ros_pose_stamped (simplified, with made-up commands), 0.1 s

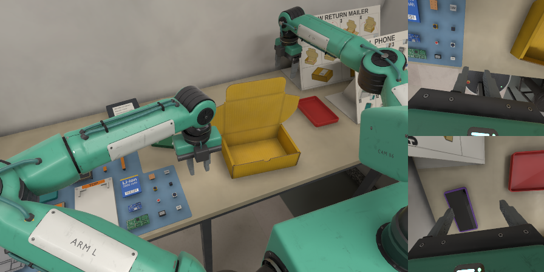R 823 -298 113, 1 -8 -100, -100 -10 0, 94. L 425 201 138, 0 0 -100, -1 -100 0, 31. Base. Camera 1 304 687, 68 -20 -70, -31 -95 -3
right_pose: {position: {x: 0.8231, y: -0.2976, z: 0.1127}, orientation: {x: 0.740, y: -0.671, z: 0.031, w: 0.029}}
right_gripper: {position: 0.0941}
left_pose: {position: {x: 0.4250, y: 0.2006, z: 0.1375}, orientation: {x: -1.000, y: 0.003, z: -0.001, w: 0.001}}
left_gripper: {position: 0.0305}
base: {forward: 0.0000, left: 0.0000, turn_left: 0.000}

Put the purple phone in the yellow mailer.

right_pose: {position: {x: 0.8226, y: -0.2974, z: 0.1153}, orientation: {x: 0.740, y: -0.672, z: 0.033, w: 0.029}}
left_pose: {position: {x: 0.4235, y: 0.2008, z: 0.1381}, orientation: {x: -1.000, y: 0.003, z: -0.002, w: 0.000}}
base: {forward: 0.0263, left: 0.0022, turn_left: 0.059}
